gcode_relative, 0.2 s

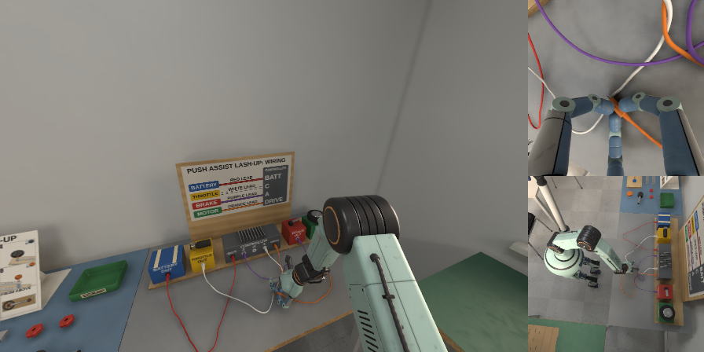R 494 -30 7, 32 41 -86, -53 -68 -52, 10, tips 0 -12 130, 13 6 133, -12 6 132. Base. Head -19 23. Camera 61 179 739, 87 -30 -39, -33 -94 0

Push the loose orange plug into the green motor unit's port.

G91 G1 X-0.1 Y0.0 Z2.6 A0.0 B0.0 C0.0 S0.0
M100 (index) -0.9 -0.5 -0.5
M100 (middle) 0.9 -0.1 -0.6
